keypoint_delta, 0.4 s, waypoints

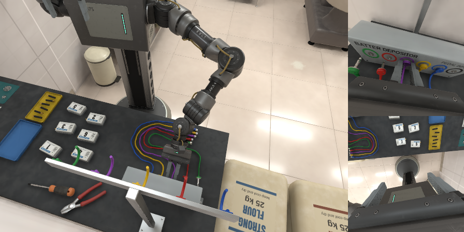R -360 413 695, 0 100 0, -99 0 14, 110. L 2 821 252, -23 58 -79, -96 0 28, 19. Base. Camera 879, 1 83 55, 100 -2 0

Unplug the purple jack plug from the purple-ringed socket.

R500500500 L504500516510501497491501502 B500500499
